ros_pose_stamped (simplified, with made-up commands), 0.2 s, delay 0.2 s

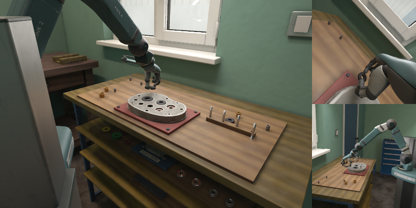R 439 -421 67, 1 0 -100, 65 -76 1, 13, tips 18 27 107, 18 65 109, 6 44 64. Base. Camera -421 -224 385, 88 -22 -41, -24 -97 1
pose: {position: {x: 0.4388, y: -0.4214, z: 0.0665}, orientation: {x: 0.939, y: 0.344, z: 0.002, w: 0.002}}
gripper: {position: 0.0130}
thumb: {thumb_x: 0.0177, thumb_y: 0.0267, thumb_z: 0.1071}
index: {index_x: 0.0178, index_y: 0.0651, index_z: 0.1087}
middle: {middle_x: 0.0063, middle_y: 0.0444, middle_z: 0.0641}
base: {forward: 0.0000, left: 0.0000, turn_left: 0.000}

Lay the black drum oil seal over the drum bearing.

pose: {position: {x: 0.3344, y: -0.4123, z: 0.0724}, orientation: {x: 0.962, y: 0.274, z: 0.001, w: 0.000}}
gripper: {position: 0.0000}
thumb: {thumb_x: 0.0176, thumb_y: 0.0294, thumb_z: 0.1053}
index: {index_x: 0.0180, index_y: 0.0611, index_z: 0.1067}
middle: {middle_x: 0.0063, middle_y: 0.0444, middle_z: 0.0640}
